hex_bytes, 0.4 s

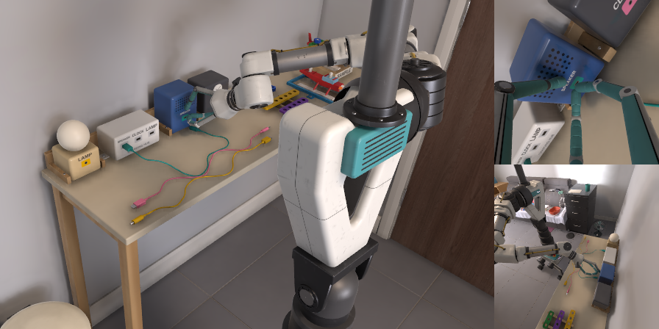R -107 773 1308, -62 59 52, 45 81 -37, 9, tips 0 -24 198, 4 2 198, -5 2 198. Base. Camera 831, 5 58 81, 100 -8 0

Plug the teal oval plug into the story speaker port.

7FD8837B6800800800DED800767811800800800800800800800800800
